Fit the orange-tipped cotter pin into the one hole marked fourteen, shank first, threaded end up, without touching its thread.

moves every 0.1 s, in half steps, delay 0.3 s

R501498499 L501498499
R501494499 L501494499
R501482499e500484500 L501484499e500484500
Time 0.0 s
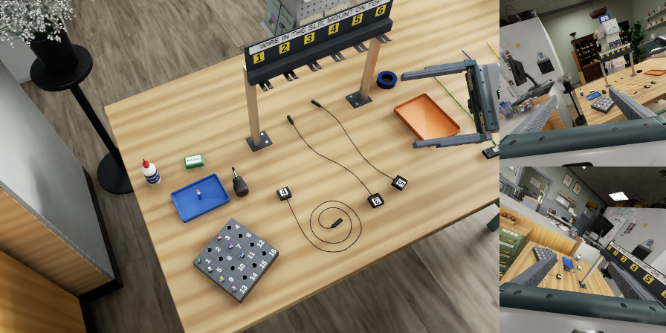C558 R561666388401507492490460591128e651734355 L474661245475507597595519523128e513736162

R501464499e499468499 L501466499e501468501
R501448496e499450501 L503448497e501452501
R503436497e498442507 L503436497e492440500
R503436497e500442508 L503436497e489440500
R501440499e500444506 L500442497e493444501
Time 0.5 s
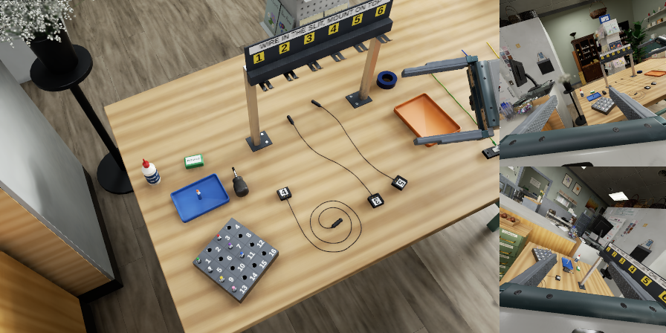C558 R561661388401507492490460591128e651729355 L474657245475507597596519523128e512732162

R500444497e500448503 L500446497e499448501
R500444497e499448501 L500446497e500448500
R501446499e500448500 L501446499e500448500
R501448499e499450499 L501448499e503450500
R501450499e499450496 L501450499e504452501
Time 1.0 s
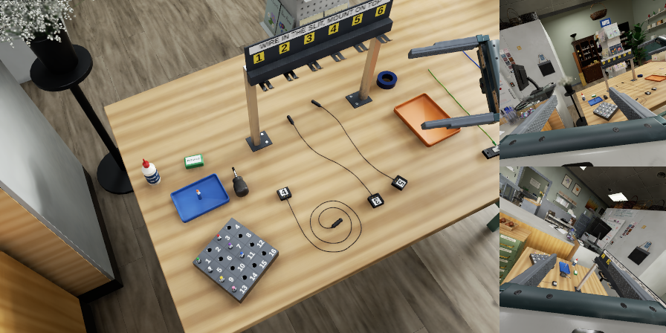C558 R561649387401507492490460591128e651717356 L474644244475507597596519523128e511719161

R501458499e499456490 L501458499e514458503
R503472497e499470490 L503472497e514472503
hold
hold
hold
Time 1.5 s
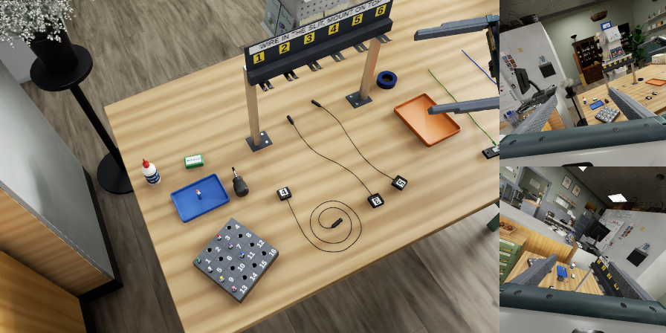C558 R561639388401507492490460591128e651706355 L474634245475507597596519523128e512709161

hold
hold
R500498497
R489506497
R472518494
R449538491
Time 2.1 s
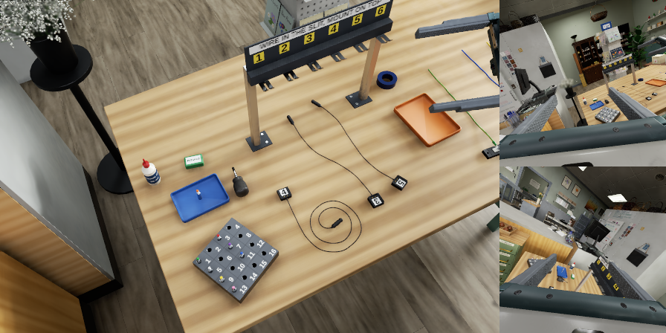C558 R561639387401507492490460591128e651706355 L474634245475507597596519523128e513709162

R429556487
R414570483
R406576483499500499500
R401578484496502493500
R398578487493504487500e442520475 L501498499
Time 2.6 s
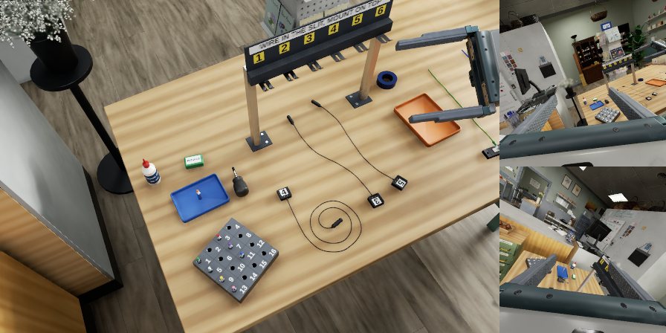C558 R550648386401507492490460591128e645711349 L474634245475507597596519523128e513709161

R397578486490504481500e439514483
R396576487489504480500
R396578487486504480500
R397578488486506480500
R397578488486506480500
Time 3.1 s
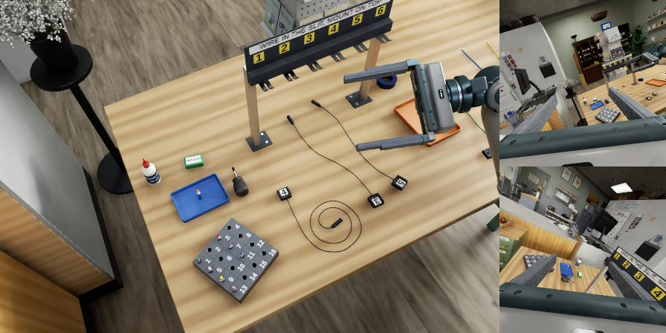C558 R527665383401515493488466593128e632716343 L474634245475507597596519523128e513709162

R397578488488506479500e425502489
R397578488488504479500e420498489
R397578488488504479500e418496487
R398578490488504479500e418492490
R398578490488506479500e418488490
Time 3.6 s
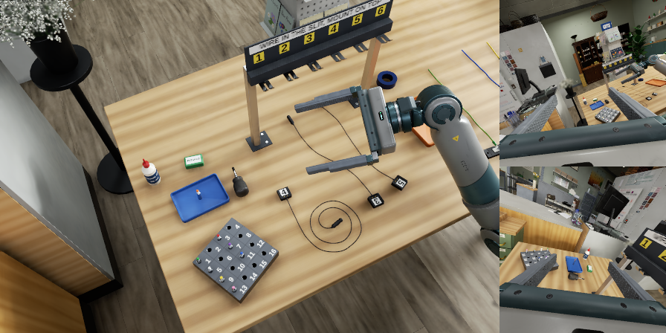C558 R504682380404529494487477596128e617717341 L474634245475507597596518523128e513709162

R400576491488506479500e417484492
R397576491488504479500e414480491
R398576493488504479500
R398576493488504479500
R398570495486506480500
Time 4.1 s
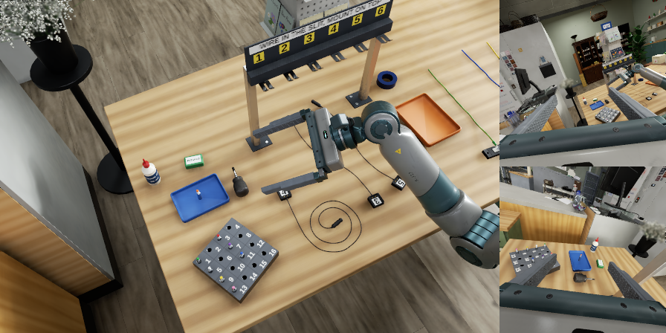C558 R481699378410543493487488598128e600714338 L474634244475507597596519523128e513709161

R400564500488506481500
R409552501492504486500e417458497
R422540500
R443530499
R462520498
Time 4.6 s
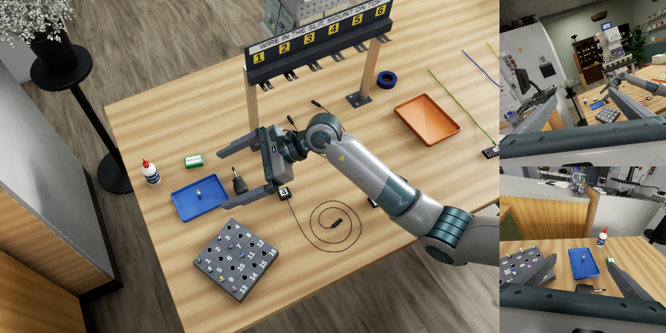C558 R459715377416554491488499599128e581707338 L474634244475507597596518523128e512709161

R482512498
hold
R501500501
hold
hold
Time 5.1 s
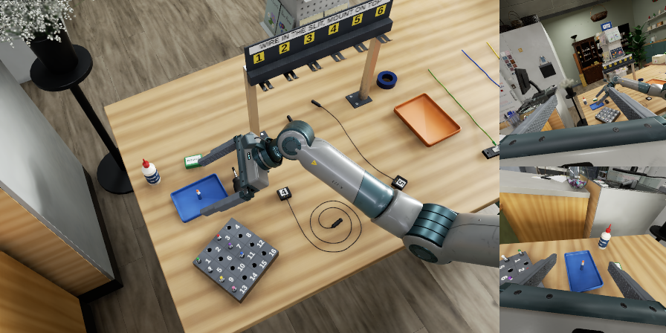C558 R450719376417555491489500599128e575703337 L474634244475507597596518523128e512709161

hold
hold
R504496501
hold
R504496501
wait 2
R494508500500498500500
R486518500500498500460
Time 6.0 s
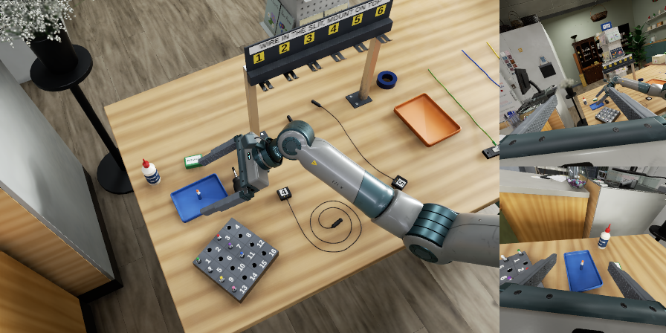C558 R450719377417555491489500599128e575703337 L474634244475507597596518523128e512709161

R479524498500496500460
R479524498500496500460
R482520498500496500460
R487514498499498501460
R493506498500500500468
hold
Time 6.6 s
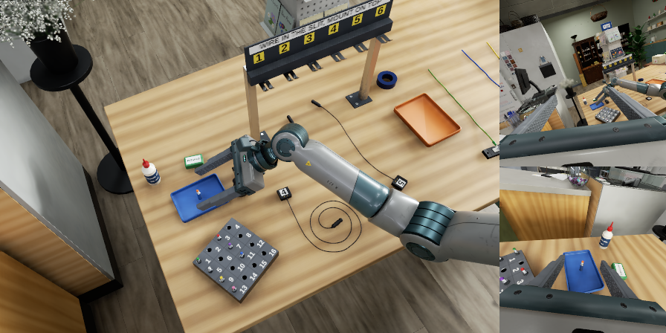C558 R447724377418555489486500599068e572701338 L474634244475507597596518523128e512709161

R503498500500500500500
R503498500
hold
hold
hold
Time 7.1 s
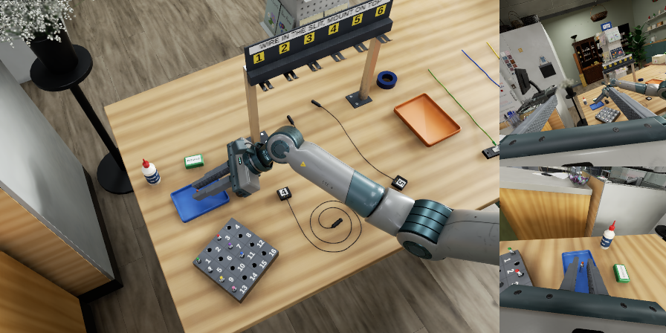C558 R445725376418555488486500599021e571700338 L474634244475507597596518523128e512709161

hold
hold
hold
R503498497
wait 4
R503498500500500500497
hold
R503498500500500500497
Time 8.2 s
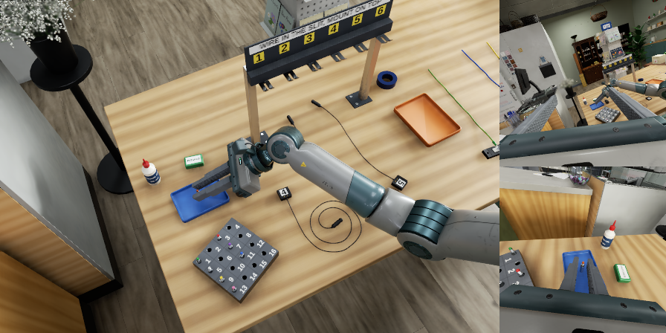C558 R445725376418555488486500599021e571700338 L474634244475507597596518523128e512709161

hold
R501496499500500500497
hold
R501496499500500500497
R503498500
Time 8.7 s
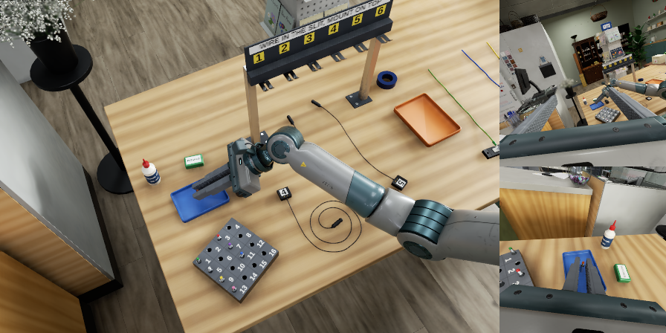C558 R445725376418556488486500599012e571700338 L474634244475507597596518523128e512709161

R503498500500500500497
hold
R503496500
R503482500
R504464499
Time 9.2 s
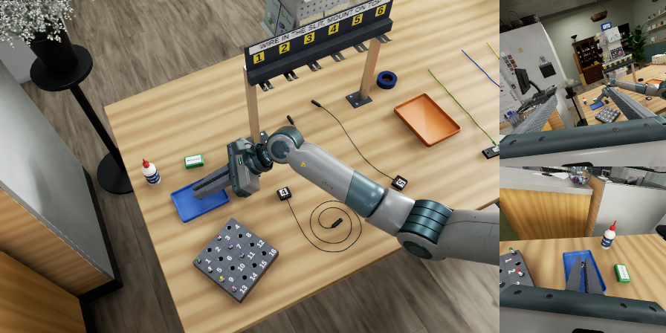C558 R445725376418556488486500599008e571700338 L474634244475507597596518523128e512709161

R513436485e499500496
R526422466500498500500e506508489
R546428439500492500500e522526479
R564450416500486500500e537538475
R575476399499482501500e551548470
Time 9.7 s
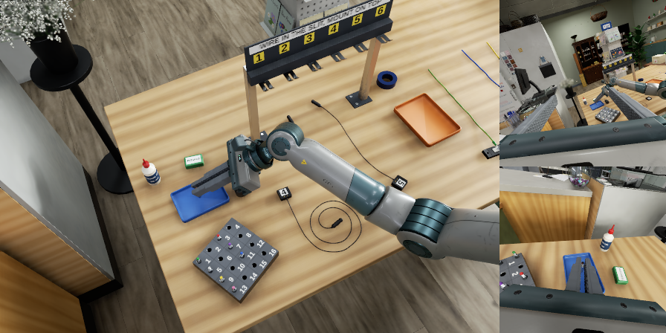C558 R446719375418556488486500599008e572701338 L474634244475507597596518523128e513709161

R577492395499480501500e557548467
R571500404499482501500e553542468
R561502416500484500500e544534474
R548502437500488500500e533524479
R533500457500490500500
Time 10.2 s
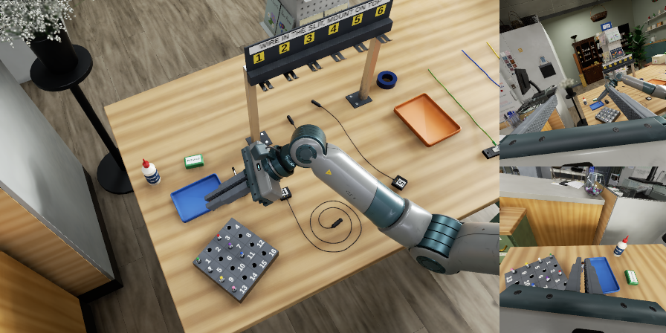C558 R460710356419555481476500597008e582710331 L474634244475507597596519523128e513709161

R520500475
hold
hold
hold
hold
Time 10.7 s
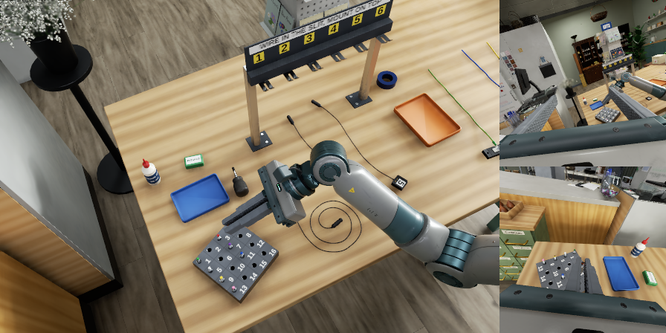C558 R468711345421556475470499595008e588714328 L474634244475507597596518523128e513709162

R506498489
R509498475497500500500
R516500454
R519502440
R524502427
R524504424e518522447
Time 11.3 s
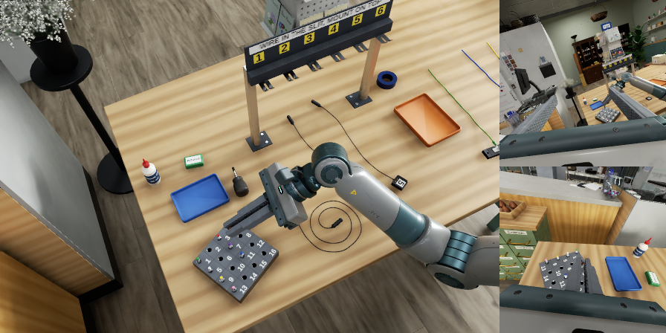C558 R469711343421555474469500595008e589715326 L474634244475507597596518523128e513709162

R522506428e516520448
R519512440e516518454
R515522461e519514468
R509528475
R506528489
